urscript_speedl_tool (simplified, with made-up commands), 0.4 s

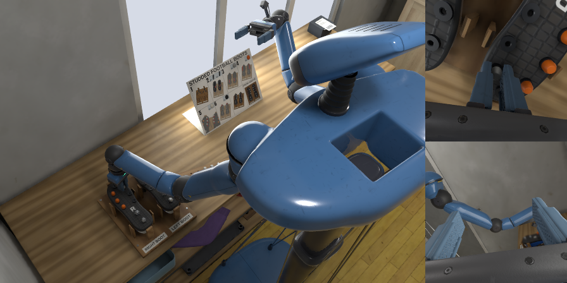R 173 943 1242, -64 -13 -76, -76 24 60, 94. L -325 1456 886, 0 100 -1, -52 -1 -86, 15. Base. Camera 2388, 3 79 61, 100 -4 0

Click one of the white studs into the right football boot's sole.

right: speedl(in_tool([0.000, 0.000, 0.000, 0.00, 0.00, 0.00]), a=5)
right: rq_move(0)
left: speedl(in_tool([0.000, 0.001, 0.017, -0.05, -0.01, 0.00]), a=5)
left: rq_move(255)
set_base([0.000, 0.000, 0.000])
